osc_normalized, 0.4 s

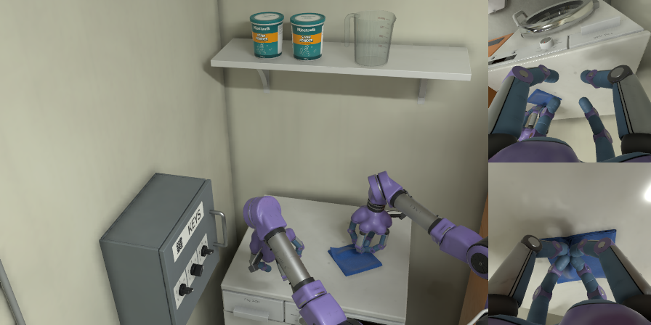R 775 -128 875, 10 11 -99, -43 90 6, 9, tips 0 -16 174, 12 0 172, 1 12 172, -13 -1 172. L 741 231 998, 17 -29 -94, 27 93 -24, 60, tips 0 40 179, 40 0 179, 0 -40 179, -40 0 179. Camera -308 838 2087, 77 -37 -51, -46 -88 -6

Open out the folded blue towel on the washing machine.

[0.000, 0.001, -0.018, 0.000, 0.000, 0.000, 1.00, 0.000, 0.017, -0.004, -0.016, 0.001, -0.003, 0.003, -0.015, -0.005, 0.013, -0.001, -0.003, 0.000, 0.000, 0.000, 0.000, 0.000, 0.000, 0.38, 0.000, 0.000, 0.000, 0.000, 0.000, 0.000, 0.000, 0.000, 0.000, 0.000, 0.000, 0.000]
